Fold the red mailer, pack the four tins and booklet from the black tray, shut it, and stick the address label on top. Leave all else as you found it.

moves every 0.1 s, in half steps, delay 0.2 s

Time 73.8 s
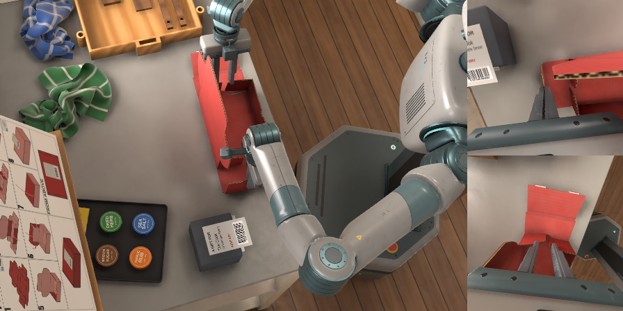C567 R540893468506597476596501528034e588826551 L559897395505598482475518595002e582812328

L493456532473500495500
L492450534
L489450542
L488452549
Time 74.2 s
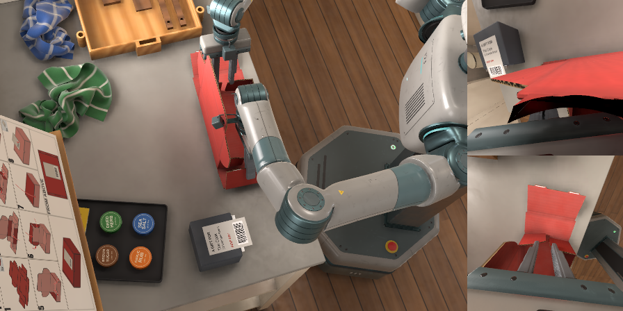C567 R540893468506597476596501528034e588827551 L558891399511591460477541588002e574806348

L486460557500502502500
L485468564498502500500
L487482553
hold
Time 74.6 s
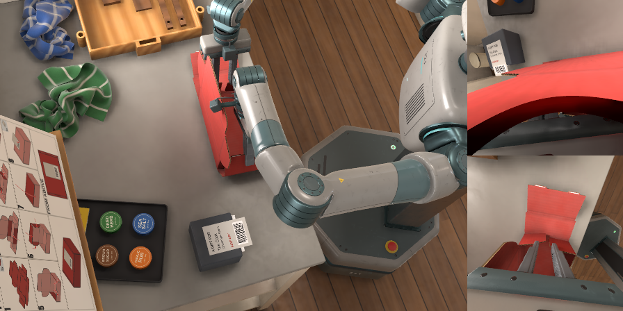C567 R540893468506597476596501528034e588827551 L556884406512590459477543588002e572802356

hold
L499502506
hold
hold
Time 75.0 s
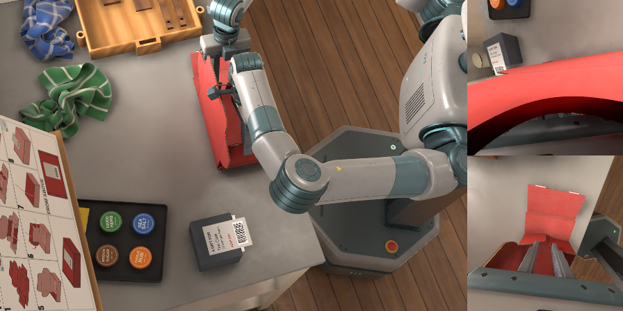C567 R540893468506597476596501528034e588827551 L555882410512590458477543587002e571802360

hold
L506512475515502505500
L512520449530502509500e536512382
L516534426547502514500e561530323
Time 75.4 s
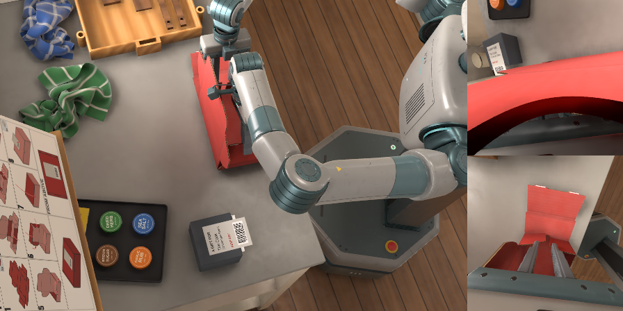C567 R540893468506597476596501528034e588827551 L555882410511591459477542588002e571802359

L518542426557500514500e580546304
L513534445551500513500
L506512466538500510520
L503466483528500507500
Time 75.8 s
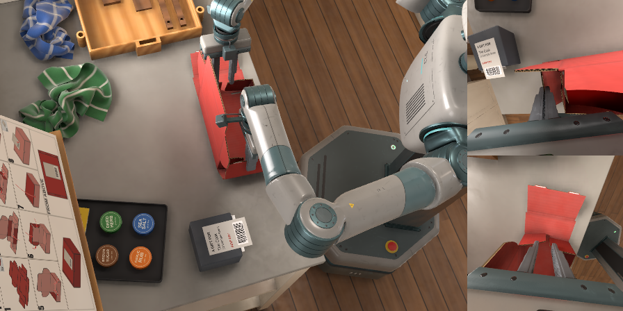C567 R540893468506597477596501528034e588827551 L558887399504599485475516596002e582807330

L505428491525500506512
L504428489534500508500
L505458483544500511500
L506486479555500513500
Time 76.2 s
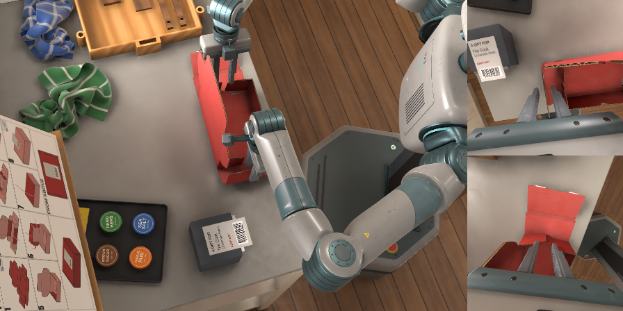C567 R540893468506597476596501528034e588827551 L558880397499600501475499597031e591808318

L506500475559500514504
L507508470560500516500
L510516464560500516500
L513524457557500514500
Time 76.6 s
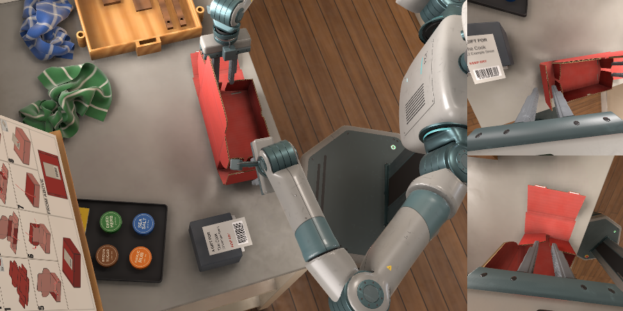C567 R540893468506597477596501528034e588827551 L559878393492594532477467592035e608818299

L513530457559500514505
L508554474564500515500
L501576494566500517505
L494582513558498516500
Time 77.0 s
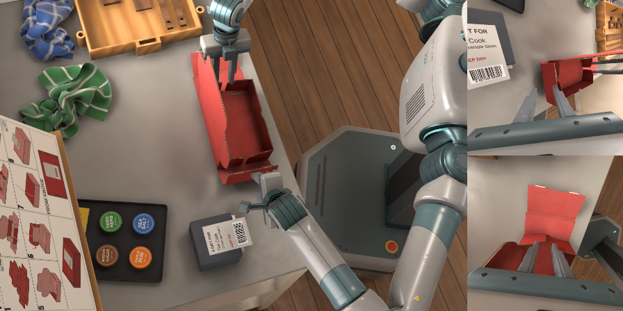C567 R540893468506597477596501528034e588827551 L561883387486578561481437576040e630831285

L490570524547498514500
L490546522528496509500
hold
L497508507504498501500
